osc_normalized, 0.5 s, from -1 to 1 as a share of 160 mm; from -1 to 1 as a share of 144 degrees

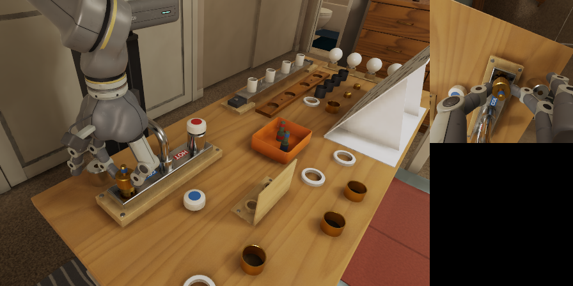R 561 -347 81, 0 0 -100, -95 -32 0, 30, tips 0 -28 176, 30 95 176, 0 25 178, -30 96 176. Base. Camera 956 -540 468, -53 61 -60, 73 68 4

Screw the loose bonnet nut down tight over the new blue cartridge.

[0.000, 0.000, 0.000, 0.000, 0.001, -0.140, 0.80, 0.000, 0.000, 0.000, 0.000, 0.000, 0.000, 0.000, 0.005, 0.006, 0.000, -0.006, 0.002, 0.000, 0.000, 0.000]
